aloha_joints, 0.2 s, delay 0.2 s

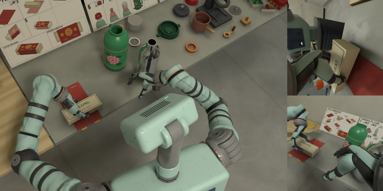R joints 53 42 -14 130 91 -108 95, 496 -90 132, -10 49 -86, 98 20 0, 65, tips 13 3 106, 18 79 107, 4 81 105. L joints 66 44 -31 82 151 -127 -91, 538 132 38, 20 -56 -80, 98 20 10, 54, tips 13 -8 105, 18 -75 106, 3 -74 105. Torso joints 121. Base. Camera -34 240 1150, 42 -30 -86, -41 -91 11
[1.152, 0.775, -0.546, 1.435, 2.641, -2.215, -1.583, 0.67, 0.013, -0.008, 0.105, 0.018, -0.075, 0.106, 0.003, -0.074, 0.105, 0.919, 0.731, -0.236, 2.261, 1.592, -1.892, 1.663, 0.80, 0.013, 0.003, 0.106, 0.018, 0.079, 0.107, 0.004, 0.081, 0.105, 0.121, 0.000, 0.000, 0.000]

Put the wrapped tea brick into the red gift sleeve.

[1.155, 0.771, -0.550, 1.421, 2.645, -2.225, -1.592, 0.48, 0.013, -0.034, 0.100, 0.017, -0.061, 0.106, 0.003, -0.062, 0.103, 0.918, 0.731, -0.236, 2.261, 1.591, -1.892, 1.664, 0.91, 0.013, -0.004, 0.104, 0.018, 0.083, 0.105, 0.004, 0.083, 0.105, 0.121, 0.000, 0.000, 0.000]
